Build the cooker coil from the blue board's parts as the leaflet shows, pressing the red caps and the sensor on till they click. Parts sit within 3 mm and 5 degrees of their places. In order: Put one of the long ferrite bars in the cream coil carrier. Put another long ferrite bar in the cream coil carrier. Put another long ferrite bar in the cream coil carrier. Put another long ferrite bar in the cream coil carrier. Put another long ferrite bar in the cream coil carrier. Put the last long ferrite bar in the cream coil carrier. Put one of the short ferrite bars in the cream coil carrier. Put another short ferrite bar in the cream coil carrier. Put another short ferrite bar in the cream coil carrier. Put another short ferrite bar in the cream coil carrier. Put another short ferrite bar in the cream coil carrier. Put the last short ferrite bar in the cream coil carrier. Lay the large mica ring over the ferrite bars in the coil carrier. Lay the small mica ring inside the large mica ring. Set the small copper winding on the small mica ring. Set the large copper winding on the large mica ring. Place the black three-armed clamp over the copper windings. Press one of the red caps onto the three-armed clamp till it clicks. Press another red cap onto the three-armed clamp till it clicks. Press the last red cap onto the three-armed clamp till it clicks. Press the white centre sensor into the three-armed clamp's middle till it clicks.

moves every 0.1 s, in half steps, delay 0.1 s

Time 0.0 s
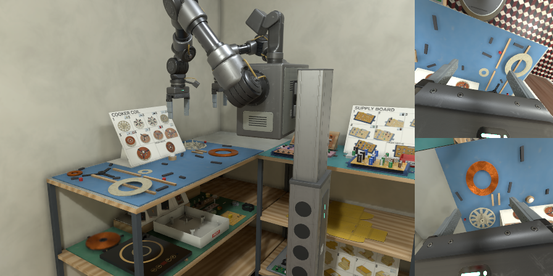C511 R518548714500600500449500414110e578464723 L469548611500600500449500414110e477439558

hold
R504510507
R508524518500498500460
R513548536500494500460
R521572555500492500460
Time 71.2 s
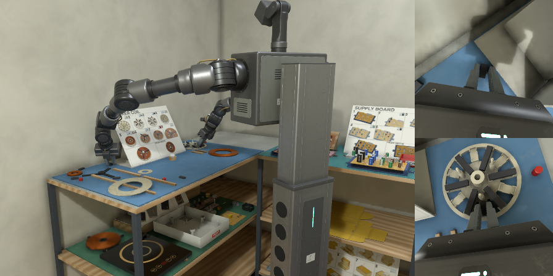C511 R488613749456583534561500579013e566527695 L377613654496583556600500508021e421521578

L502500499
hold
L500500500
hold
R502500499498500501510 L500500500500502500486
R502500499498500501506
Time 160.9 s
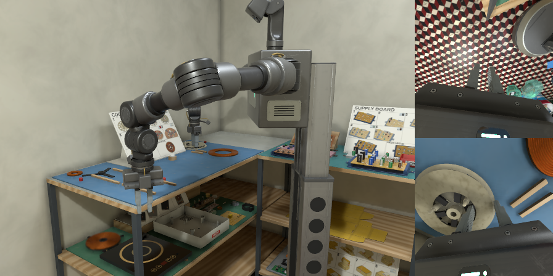C511 R481609743500600500537500407045e532506734 L452601480500600500594500534020e495506445

R485460424501498497540
R476472383501494497540
R469478366502494495540e450488480
R464482362502494495540e427486472
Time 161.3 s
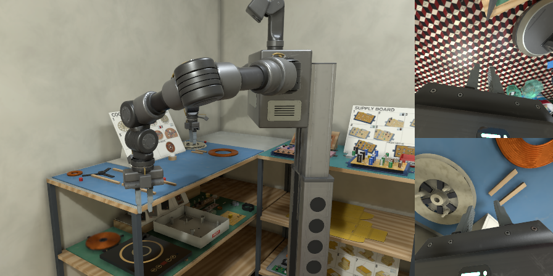C511 R478603726501600501540500408045e531505734 L453601480500600500594500534020e495506445

R461484364501494497540e420488460
R456488367499492498540e413492455
R444492371498490501528
R433498375497490502500
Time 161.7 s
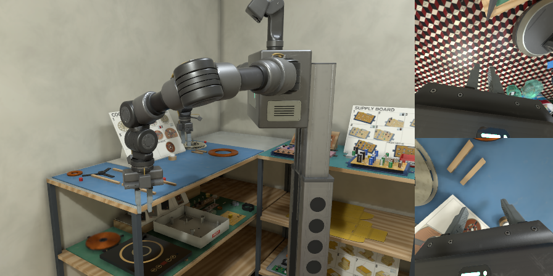C511 R467600695503600502545501411087e510502724 L452601480500600500594500534020e495506445

R423500378497492504500
R419500380497494504500
R419498380497496504500e411502410
R423498378497498504500e416500403
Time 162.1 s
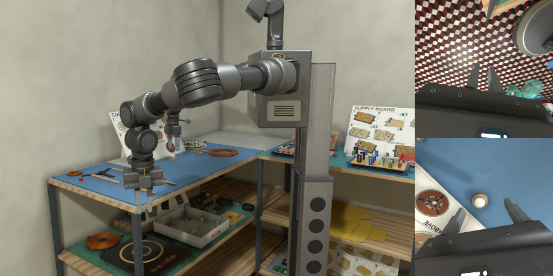C511 R451600670501600500549500413088e490503707 L452601480500600500594500534020e495506445

R426502379e423504394
R430506379e429512389 Le500504500
R432508378e436516380
R436512378e443516374
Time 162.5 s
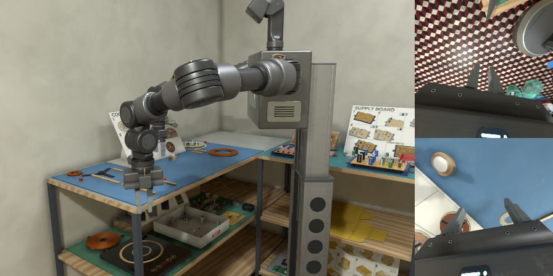C511 R436601645500600500549500413088e475505684 L452601480500600500594500534020e495506445

R440516384500500500500
R453520403
R469528437
R486530471
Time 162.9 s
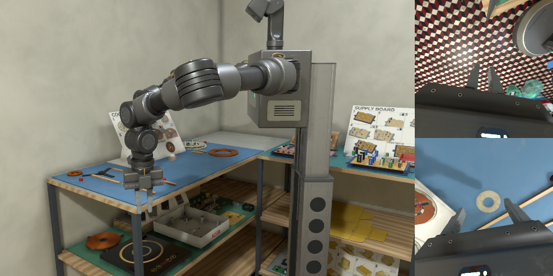C511 R426605625501600500549500413088e468510661 L452602480500600500594500534020e495506445

R494520494
R499508503
hold
hold
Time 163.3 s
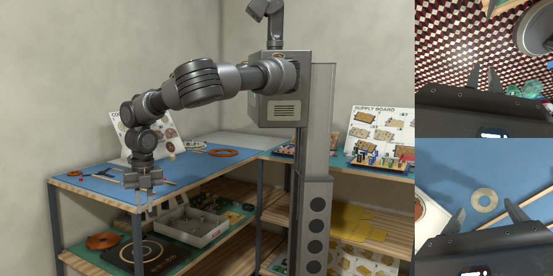C511 R426608625500600500549500413088e468512659 L452601480500600500594500534020e495506445

hold
R500500500
R500502500
R502514499
